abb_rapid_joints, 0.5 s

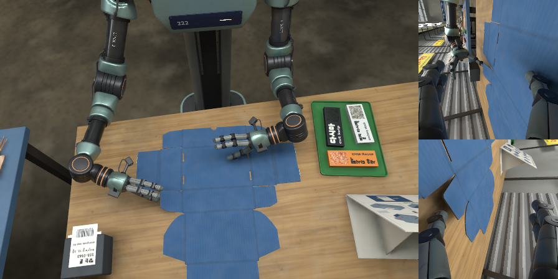R joints 27 20 67 89 -80 -81, 621 -193 88, 33 90 -30, 10 28 95, 126, tips 0 -74 146, 12 74 147, -12 74 147. L joints 7 4 98 74 -87 -73, 483 35 80, 14 -94 -30, -3 30 -95, 126, tips 0 69 147, 12 -74 147, -12 -74 147. Torso joints 661. Base. Camera 853 7 922, -44 -3 -90, 5 100 -5
T_ROB_R: MoveAbsJ [27.0,20.3,67.2,89.4,-80.1,-80.9], vmax, fine, tool0;
T_ROB_R: g_MoveTo 126.1;
T_ROB_R: Set_thumb [0.0,-74.1,146.1];
T_ROB_R: Set_index [11.5,73.8,146.7];
T_ROB_R: Set_middle [-11.5,73.8,146.7];
T_ROB_L: MoveAbsJ [7.2,3.6,97.9,74.4,-86.6,-73.4], vmax, fine, tool0;
T_ROB_L: g_MoveTo 125.6;
T_ROB_L: Set_thumb [0.0,68.7,147.1];
T_ROB_L: Set_index [11.5,-74.1,146.5];
T_ROB_L: Set_middle [-11.5,-74.1,146.5];
Set_torso [661.2];
Set_base [0.0,0.0,0.0];

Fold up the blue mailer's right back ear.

T_ROB_R: MoveAbsJ [25.9,17.4,71.8,88.6,-78.2,-78.0], vmax, fine, tool0;
T_ROB_R: g_MoveTo 125.9;
T_ROB_R: Set_thumb [0.0,-74.6,145.9];
T_ROB_R: Set_index [11.5,73.6,146.8];
T_ROB_R: Set_middle [-11.5,73.6,146.8];
T_ROB_L: MoveAbsJ [6.9,3.6,96.0,74.2,-86.2,-75.0], vmax, fine, tool0;
T_ROB_L: g_MoveTo 126.1;
T_ROB_L: Set_thumb [0.0,105.4,124.5];
Set_torso [660.1];
Set_base [-0.1,-0.1,0.0];
